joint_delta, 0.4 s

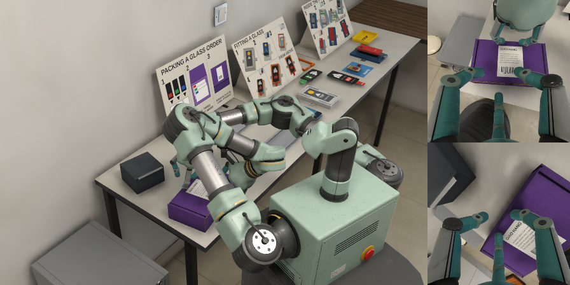R joints 99 -3 -96 74 -118 92 23, 549 121 89, 21 11 -97, -86 -45 -24, 47, tips 0 -30 147, 30 15 148, -28 16 147. L joints 118 4 -108 135 -140 123 56, 402 78 136, 59 35 -73, 76 -54 36, 59, tips 0 39 147, 32 -18 147, -32 -18 147. Torso joints 256. Base. Camera -509 704 1134, 67 -44 -60, -55 -83 0

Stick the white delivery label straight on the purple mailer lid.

R490537509600466510559497t500500500i497500499m501500500 L482681570556603490492531t500514500i514492500m486492500 B500500500
